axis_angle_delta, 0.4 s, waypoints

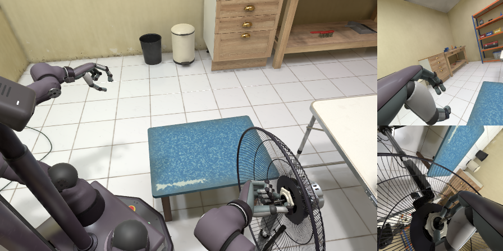R 348 -545 799, 72 -69 -7, 58 65 -49, 20, tips 15 17 122, 16 65 123, 7 37 66, -9 35 58, -23 35 53. L 427 300 794, 50 -30 -81, -87 -17 -47, 34, tips 15 -17 139, 24 -66 140, 6 -66 141, -9 -32 70, -22 -32 62. Camera -80 -558 1406, 57 45 -69, 61 -79 -2

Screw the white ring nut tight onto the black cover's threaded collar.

right position: 0.0 -0.1 0.0; rotation: 0.74 -0.67 0.01 19.0; gripper: 0.4; thumb: 0.1 0.9 -0.2; index: 0.1 -1.1 -0.4; middle: 0.0 0.0 0.0; ring: 0.0 0.1 -0.1; little: 0.0 0.1 -0.1
left position: 0.0 0.0 0.0; rotation: 0.03 0.79 0.62 0.1; gripper: 3.4; thumb: 0.0 0.0 0.0; index: 0.0 0.0 0.0; middle: 0.0 0.0 0.0; ring: 0.0 0.0 0.0; little: 0.0 0.0 0.0
